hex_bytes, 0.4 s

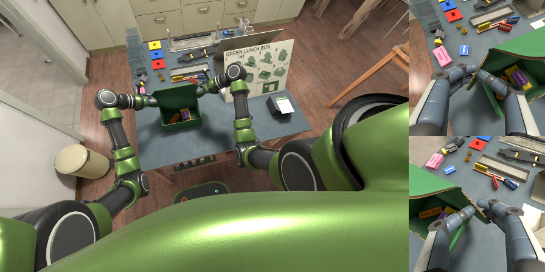R -19 633 572, -47 69 55, 70 -8 71, 6, tips 0 -11 142, 12 8 143, -12 15 145. L -280 634 499, 13 69 71, 96 8 -26, 0, tips 0 7 140, 12 -5 141, -12 -12 144. Base. Camera 821, 0 91 41, 100 0 0

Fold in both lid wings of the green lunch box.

7D86A07C96606D5AE9FFF8008377EF8007BA7F08007A97E47D09547BF9A56CA50FFFF8007E880280082B7F680081F7FA800800800
